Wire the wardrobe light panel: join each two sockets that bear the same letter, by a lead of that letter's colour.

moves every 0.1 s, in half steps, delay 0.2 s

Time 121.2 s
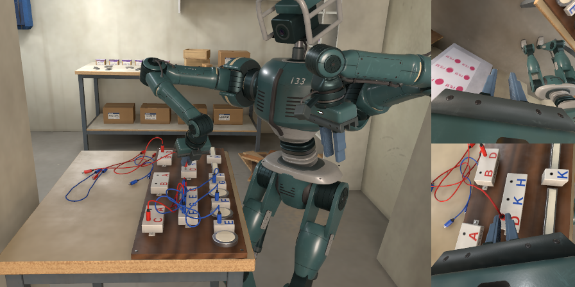C518 R476628576474579556591500542011e446552597 L568576457524596511457501590026e625531473

R500514500
R500516500
R500518500
R500522500
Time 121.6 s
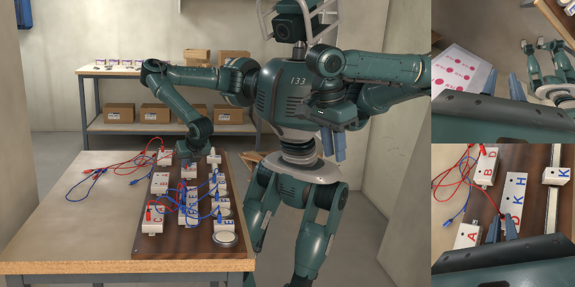C518 R476629576474578557591500542011e446553596 L568576457524596511457501590026e625531473

R500518500
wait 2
R500508500499500498500
R501502502500500500515
R501500502
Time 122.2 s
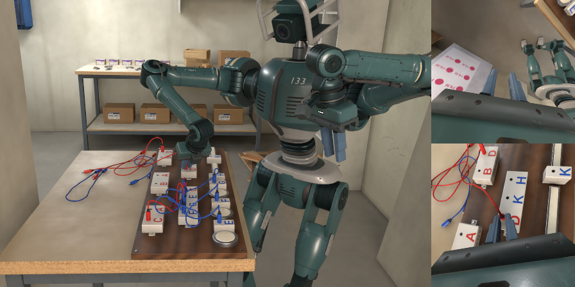C518 R476630576473578557591500542011e446554595 L568576457524596511457501590026e625531473

hold
hold
R501498497
R505494484
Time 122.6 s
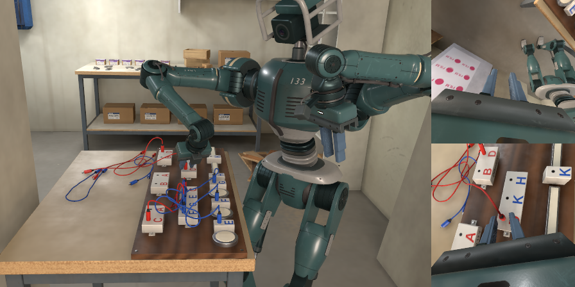C518 R476630577473577557591500542026e446554596 L568576457524596511457500590026e625531473

R510486471
R506468463
R496452460496502497500
R474440470488504495500
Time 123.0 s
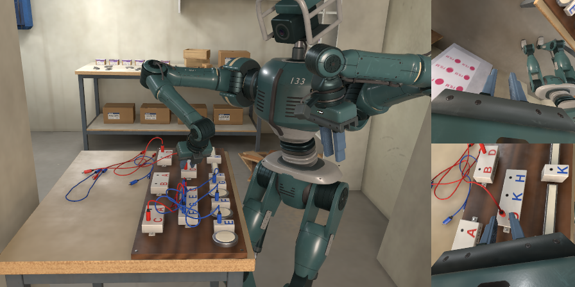C518 R478627572473578557591500542026e448552592 L568576457524596511457501590026e625531473

R454432487482506491500
R436438501478506491500e484466595
R426448508476508492497e489476604
R419460511475508490500
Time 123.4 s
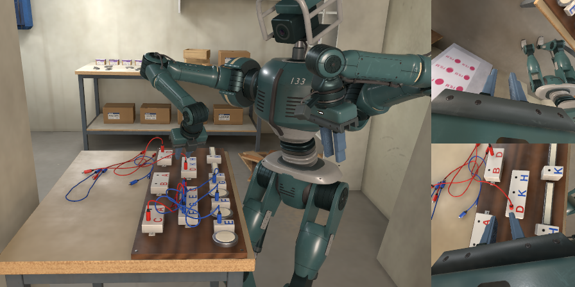C518 R470613567480584550592500539026e446545605 L568576457524596511457500590026e625531473

R414470511475508490500
R410480513476508492500
R409486514474506493500
R410490516474506493500
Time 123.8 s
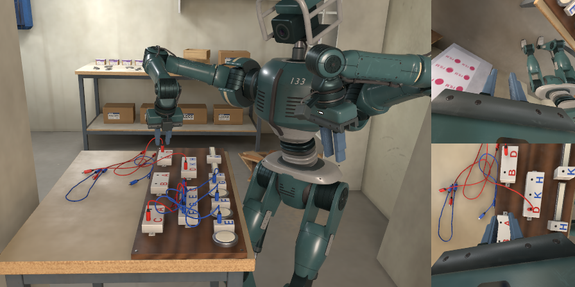C518 R452605570489594533594500533023e445546627 L568576457524596511457500590026e625531473

R410494516474508493500
R408498517474508493500
R410500516475508495500
R424498513480506496500e505506520
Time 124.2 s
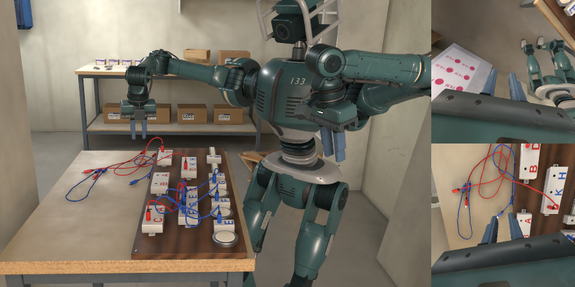C518 R432603573497599513596500527023e447551641 L568576457524596511457500590026e625531473

R442498509488504499500e502496504
R457500503496502500500
R469500500
R484500499498500501500
